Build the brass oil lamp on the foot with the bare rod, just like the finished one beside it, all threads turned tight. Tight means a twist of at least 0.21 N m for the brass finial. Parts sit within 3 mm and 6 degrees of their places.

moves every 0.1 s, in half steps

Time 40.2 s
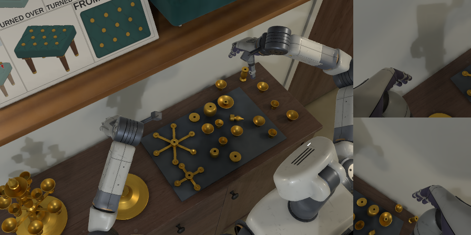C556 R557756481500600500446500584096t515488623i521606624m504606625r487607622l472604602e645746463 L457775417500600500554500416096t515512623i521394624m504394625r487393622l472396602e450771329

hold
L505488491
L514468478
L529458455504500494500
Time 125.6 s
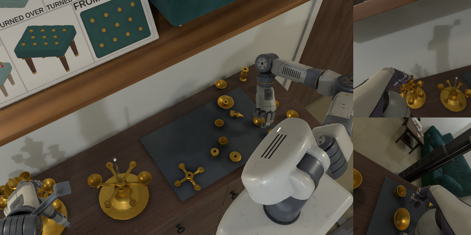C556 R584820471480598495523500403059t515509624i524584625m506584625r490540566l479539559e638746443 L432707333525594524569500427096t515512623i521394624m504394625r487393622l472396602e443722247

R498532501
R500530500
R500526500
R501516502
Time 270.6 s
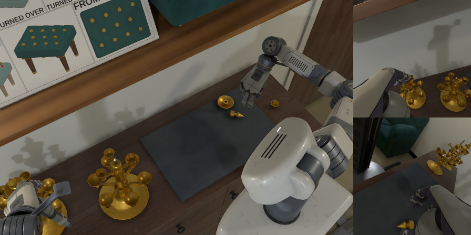C556 R577804480502600496435498424045t515517624i524577625m506577625r490540566l478539559e639751440 L432707333525594524569500427096t515512623i521394624m504394625r487393622l472396602e444721247

R597540555505494502500
R597538555505494502500
R591542552503494501500e487504506
R577546545503494501500e477510511
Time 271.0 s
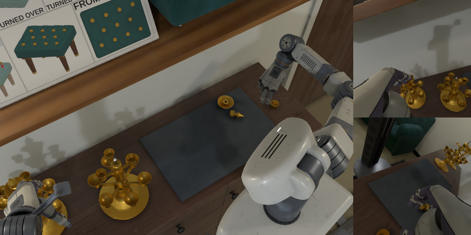C556 R596812490500600499438499422045t515517624i524577625m506577625r490540566l478539559e639751440 L432707333525594524569500427096t515512623i521394624m504394625r487393622l472396602e444721247

R556548533
R528546518
R507534505
hold
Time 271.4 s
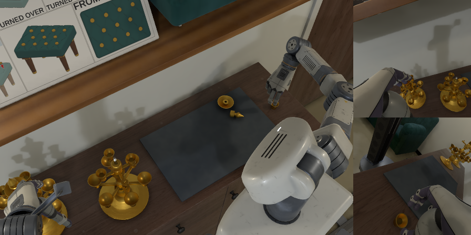C556 R604820495500600499439499421045t515517624i524577625m506577625r490540566l478539559e635754442 L432707333525594524569500427096t515512623i521394624m504394625r487393622l472396602e444721247

hold
R500500500
hold
hold
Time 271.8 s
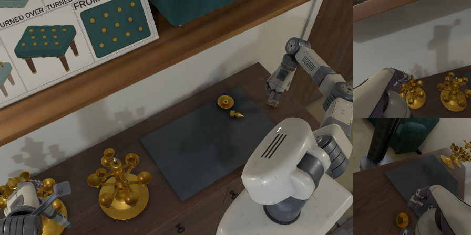C556 R604821495500600500439500420045t515517624i524577625m506577625r490540566l478539559e635754442 L432707333525594524569500427096t515512623i521394624m504394625r487393622l472396602e444721247

R499510498
R499522498501498502500
R499530498
R500532500
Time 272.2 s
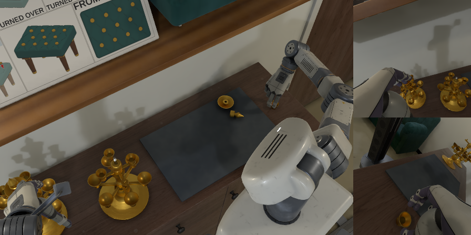C556 R603825494499600500440500420045t515517624i524577625m506577625r490540566l478539559e634756442 L432707333525594524569500427096t515512623i521394624m504394625r487393622l472396602e444721247

R501530502
R501524502
R498516501
R500510500
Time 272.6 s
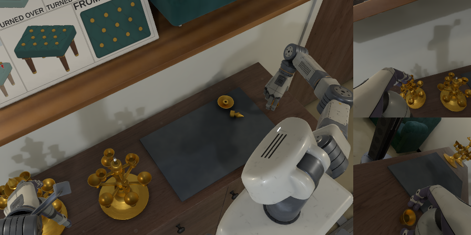C556 R603829495499600500440500420045t515517624i524577625m506577625r490540566l478539559e631758442 L432707333525594524569500427096t515512623i521394624m504394625r487393622l472396602e444721247

R500506500
hold
hold
Rt500505500i500495500m500495500
hold
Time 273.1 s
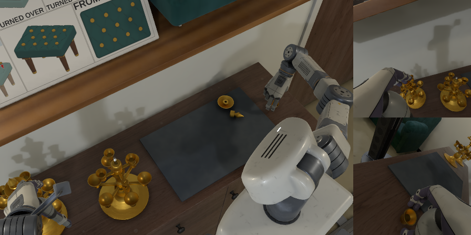C556 R603830495499600500440500420043t515518624i524576625m506576625r490540566l478539559e631759442 L432707333525594524569500427096t515512623i521394624m504394625r487393622l472396602e444721247

Rt500505500i500495500
Rt500504500i500495500m500495500
Rt500504500i500495500
Rt500504500i500495500m500495500
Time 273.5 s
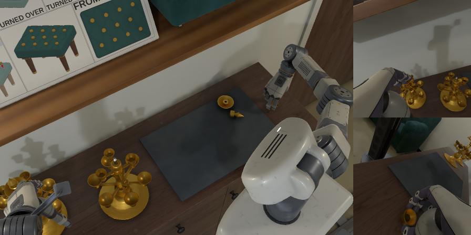C556 R603830495499600500440500420031t515523624i524569625m506569625r490540566l478539559e631759442 L432707333525594524569500427096t515512623i521394624m504394625r487393622l472396602e444721247

Rt500504500i500495500m500495500
Rt500504500i500495500m500495500
Rt500499500i500500499m500495500
Ri500501500m500498500
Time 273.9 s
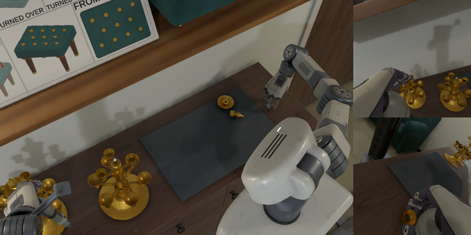C556 R603830495499600500440500420025t515525625i524565626m506564625r490540566l478539559e631759442 L432707333525594524569500427096t515512623i521394624m504394625r487393622l472396602e444721247

Rt501506498i499497499m500499499
Rt501512497i499494499m500498498r500501498l501500498
R500498500t500509498i499495499m500499499r500500497
R500486500t500508499m500497499l501501497
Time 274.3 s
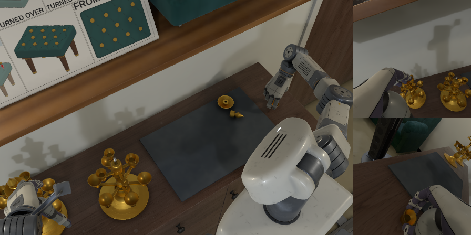C556 R603830495500600500440500420023t515527624i524565625m506564625r490540564l479539558e631759442 L432707333525594524569500427096t515512623i521394624m504394625r487393622l472396602e444721247

R499472498i500495499r500500497
R491454491t501508499r500500497l501500498
R477444480i499494499l500500498
R454444460500498500500t501510498m500496499r500500497l500500498
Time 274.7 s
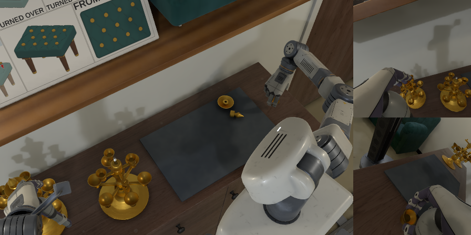C556 R602822493500600500440500420023t515527624i524565626m506564625r490540561l479540555e636755441 L432707333525594524569500427096t515512623i521394624m504394625r487393622l472396602e444721247

R431450440t502511497i499493498l500500498e546468485
R418456426498496501500r500501497l500501498e540468486
R412456422m500496498l500501498
R413458424498498501500r500501498l500501498
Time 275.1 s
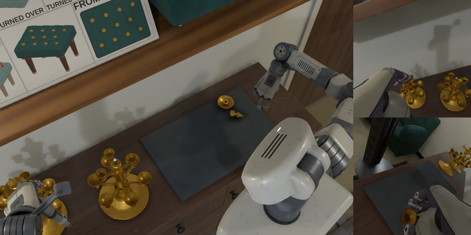C556 R587813480500600500442500419022t515527624i524565625m506564625r490541558l478541553e643749438 L432707333525594524569500427096t515512623i521394624m504394625r487393622l472396602e444721247

R413458424500498500500r500501499
R412458422
R412458422498496501500
R413458424r499501499l500501499
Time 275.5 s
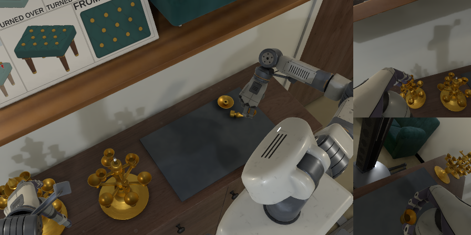C556 R570805465500600500443501418022t515527624i524565625m506564625r490542557l478541551e644749438 L432707333525594524569500427096t515512623i521394624m504394625r487393622l472396602e443721247

R413458424498496501500
R414458426
R414458426501498502500
R413456424501498502500
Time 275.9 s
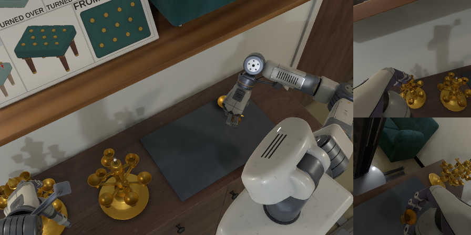C556 R553797450500600500445500417022t515527624i524565625m506564625r490542556l478542551e637754441 L432707333525594524569500427096t515512623i521394624m504394625r487393622l472396602e444721247

R415458423500496500500e437530521
R413458424e426530522
R413458424498496501500e417528522
R414458426
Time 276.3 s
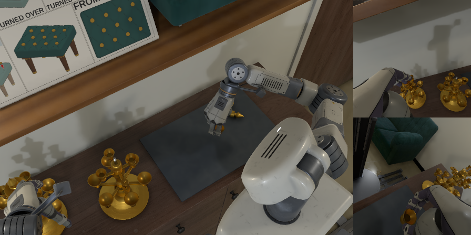C556 R536789436500600500447500415022t515527624i524565625m506564625r490542556l478542551e623760445 L432707333525594524569500427096t515512623i521394624m504394625r487393622l472396602e443721247

R413458424500496500500
R413458424
R413458424501496502500
R415456423
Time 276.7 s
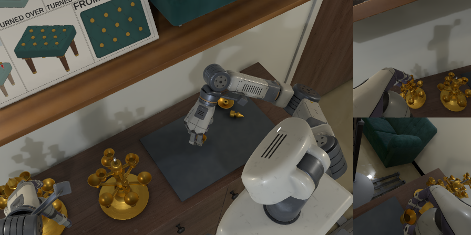C556 R519780421500600500449501414022t515527624i524565625m506564625r490542556l478542551e602764448 L432707333525594523569500427096t515512623i521394624m504394625r487393622l472396602e443722247

R416458425498498501500
R414458426498498501500
R411460425
R410466428500496500500
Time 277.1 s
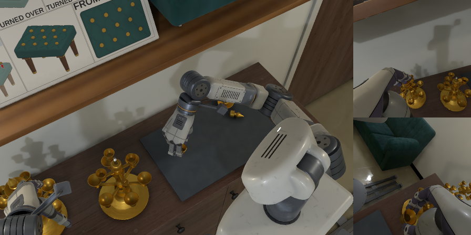C556 R502772406500600500450500413022t515527624i524565625m506564625r490542556l478542551e579763447 L432707333525594523569500427096t515512623i521394624m504394625r487393622l472396602e443722247

R406474429
R404484437501496502500
R396490441
R395500446
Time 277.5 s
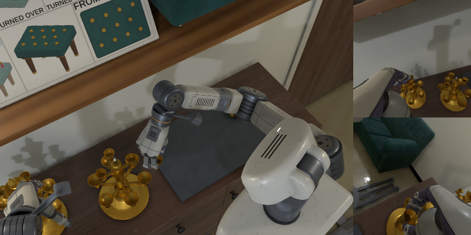C556 R483768393500600500452500412022t515527624i524565625m506564625r490542556l478542551e558760441 L432707333525594523569500427096t515512623i521394624m504394625r487393622l472396602e443722247

R393508452498498501500
R393514456498496501500
R398514458
R421510469501498502500
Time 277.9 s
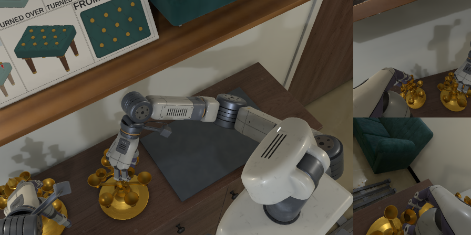C556 R463770384501600499454500411022t515527624i524565625m506564625r490542556l478542551e540755430 L432707333525594523569500427096t515512623i521394624m504394625r487393622l472396602e443722247

R448508478e465476477
R477504493e487482495
hold
Ri498492498m500497500r500501500
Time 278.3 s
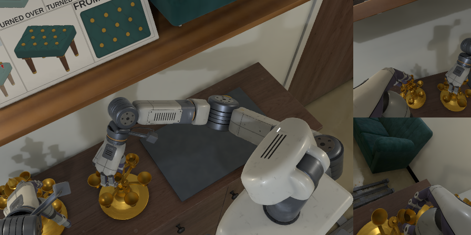C556 R456771381500600500454500411022t515527624i524565625m506564625r490542556l478542551e536752427 L432707333525594524569500427096t515512623i521394624m504394625r487393622l472396602e443722247

R500500500
hold
R504500500
R514502502499500498500
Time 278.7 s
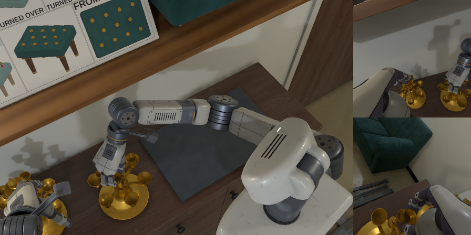C556 R456772381500600500454500411022t515527624i524565626m506564626r490543556l478542550e536752427 L432707333525594524569500427096t515512623i521394624m504394625r487393622l472396602e444722247

R522506505496500497500
R524510504496500495500
R518512505
R509514500
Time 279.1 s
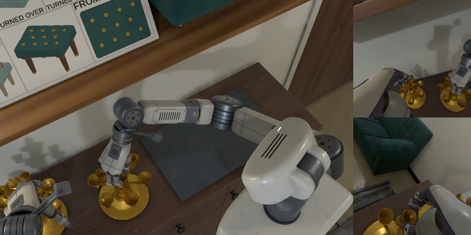C556 R460773382502600498454499411022t515527624i524565626m506564626r490543556l478542550e539755429 L432707333525594524569500427096t515512623i521394624m504394625r487393622l472396602e444722247

R503514501
R500512500
R500506500
hold
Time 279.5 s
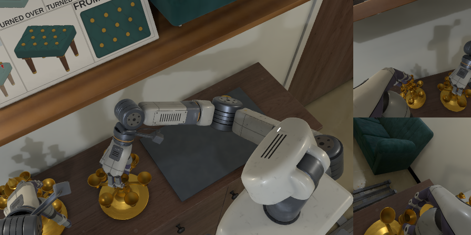C556 R460775382502600498454499411022t515527624i524565626m506564626r490543556l478542550e539756429 L432707333525594524569500427096t515512623i521394624m504394625r487393622l472396602e444722247

R500502500
hold
hold
Rt501508498i499494498
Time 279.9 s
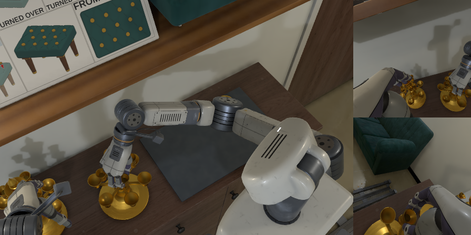C556 R460775382502600498454499411022t515527624i524565626m506564625r490543556l478542550e539756429 L432707333525594524569500427096t515512623i521394624m504394625r487393622l472396602e444722247

Rt500503500i500498500m500499500
Rt500499500i500501500m500501500
Rt500497500i500503500m500504500
Rt500495500i500505500m500506500
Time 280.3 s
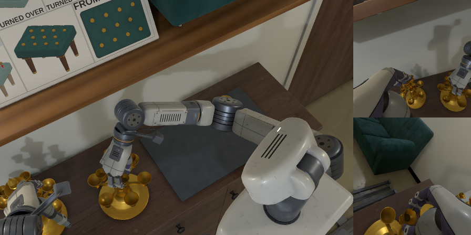C556 R460776382502600498454499411027t515525624i524567626m506566626r490543556l478542550e539756429 L432707333525594524569500427096t515512623i521394624m504394625r487393622l472396602e444722247

Rt500489500i500512500m500513500r500498503l501498504
Rt500492500i500510500m500510500r500497504l501497504
Rt500496500i500506500r500499505l500499504
Rr500499503l500499502
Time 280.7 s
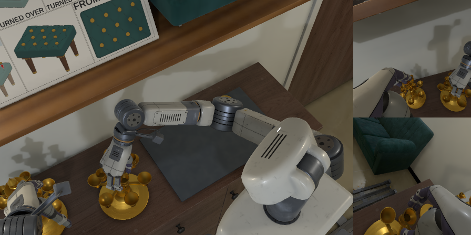C556 R460776382502600498454499411045t515517624i524577626m506577626r490541561l478540555e539756429 L432707333525594524569500427096t515512623i521394624m504394625r487393622l472396602e444722247

Rl500500502
R500498500r500500502
R500484500r500500502l501500502
R504470503t500495500i500505500m500505500r500500502
R524466513500504500500t500483500i500517500m500517500r500500502l501500502
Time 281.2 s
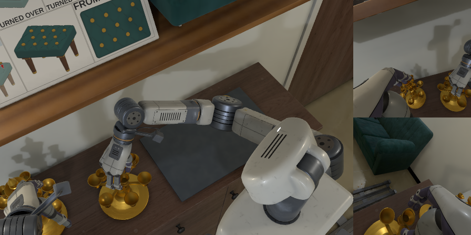C556 R460773382502600498454499411047t515516624i524578626m506578626r490540563l479539557e539755429 L432707333525594524569500427096t515512623i521394624m504394625r487393622l472396602e444722247

R550474530500510500500r500500502
R576488548500514500500r500500502l500500502
R593502560500518500500
R596514567500518500500
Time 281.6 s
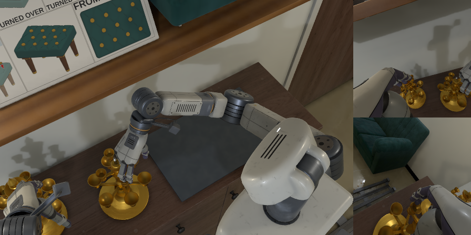C556 R473770390502600498447499415078t515500624i524594626m506594626r490540566l478539559e551757438 L432707333525594524569500427096t515512623i521394624m504394625r487393622l472396602e444722247

R590520572499518498500
R579526577499518498500
R573534583501520497500
R569538589502520499500
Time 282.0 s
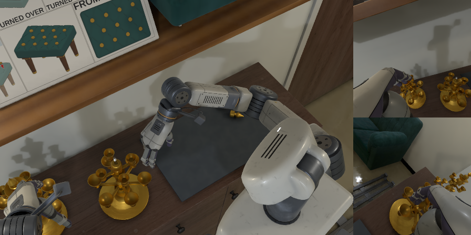C556 R490775405502600498436499423079t515500624i524594626m506594626r490540566l478539559e572762445 L432707333525594524569500427096t515512623i521394624m504394625r487393622l472396602e444722247

R564540593500518500500
R564542593500518500500
R563544594502520499500e602498509
R562542592502520499500
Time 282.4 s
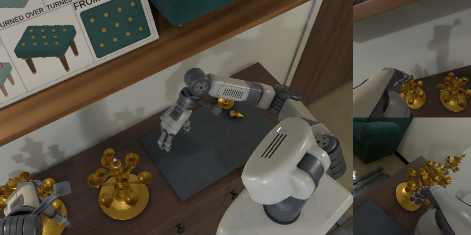C556 R502783423501600498427499432079t515500624i524594626m506594626r490540566l478539559e593764448 L432707333525594524569500427096t515512623i521394624m504394625r487393622l472396602e444721247

R562542592502518499500
R564542592500518500500
R564540592501518502500
R562542592500520500500
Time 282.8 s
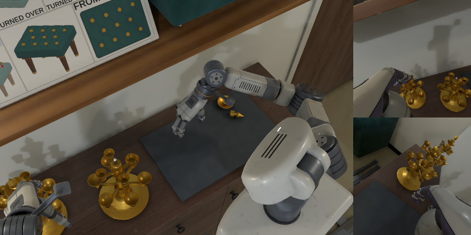C556 R515791441501600498419499442079t515500624i524594626m506594626r490540566l478539559e610763447 L432707333525594524569500427096t515512623i521394624m504394625r487393622l472396602e444721246

R562542592502520499500
R562542592502520499500
R564540592503518501500
R564542593502518499500
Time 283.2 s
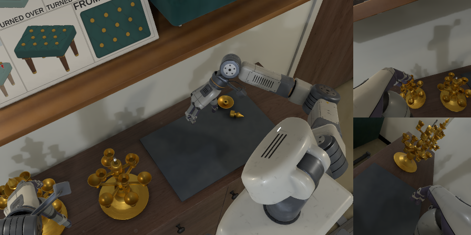C556 R527799459500600499412500453079t515500624i524594626m506594626r490540566l478539559e621761445 L432707333525594524569500427096t515512623i521394624m504394625r487393622l472396602e444721246

R562542592502520499500
R562542592500520500500
R563542594501520502500
R564542592503518501500
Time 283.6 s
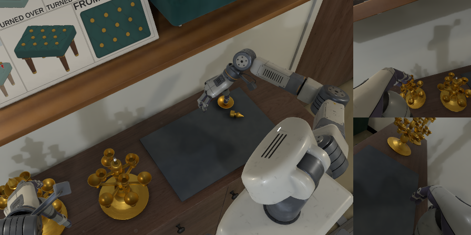C556 R539807478500600499406499465079t515500624i524594626m506594626r490540566l478539559e627760443 L432707333525594524569500427096t515512623i521394624m504394625r487393622l472396602e444721246

R563542590502518499500
R557546582502518499500e498502501
R543548568502514499500e490504503
R527548543502508499500
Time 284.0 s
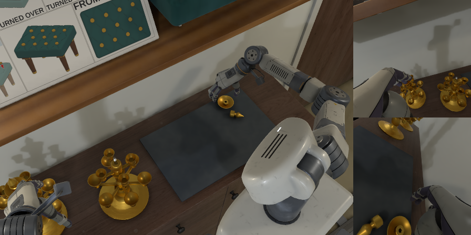C556 R550816494500600500403500476079t515500624i524594626m506594626r490540566l478539559e627760443 L432707333525594524569500427096t515512623i521394624m504394625r487393622l472396602e444722247

R510542517
R501526502
hold
hold
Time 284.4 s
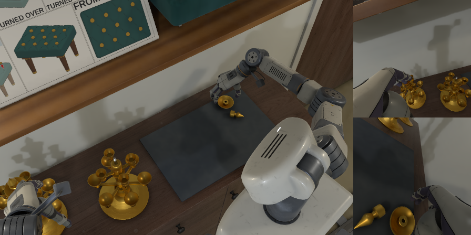C556 R552822496500600500403500477079t515500624i524594626m506594626r490540566l478539559e625762443 L432707333525594524569500427096t515512623i521394624m504394625r487393622l472396602e444721247

hold
R503510501
R503520501500502500500
R503530501
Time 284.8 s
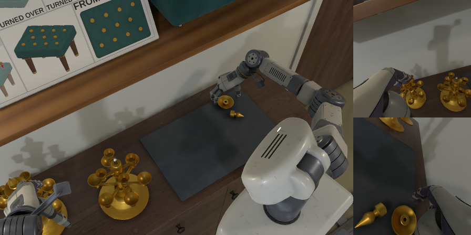C556 R552825496500600500402500478079t515500624i524594626m506594626r490540566l478539559e625763443 L432707333525594524569500427096t515512623i521394624m504394625r487393622l472396602e444721247

R503530501
R502530499
R499524498
R500518500
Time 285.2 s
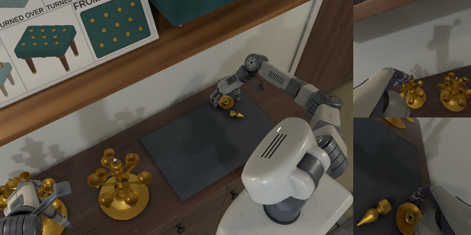C556 R552830496500600500402500478079t515500624i524594626m506594626r490540566l478539559e623765442 L432707333525594524569500427096t515512623i521394624m504394625r487393622l472396602e444721247

R501510502
hold
hold
Rt500506500i500496500m500494500
Rt500512500i500490500m500488500
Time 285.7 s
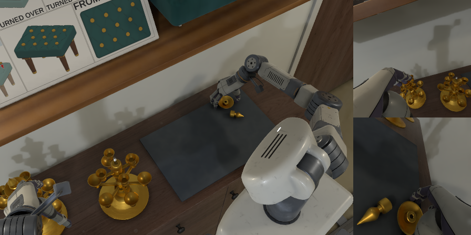C556 R553831496500600500402500478077t515501624i524593626m506593626r490540566l478539559e623766442 L432707333525594524569500427096t515512623i521394624m504394625r487393622l472396602e444721247

Rt500512500i500490500m500488500
Rt500511500i500490500m500490500
Rt500503500i500497500
Rt500499500i500501500m500499500
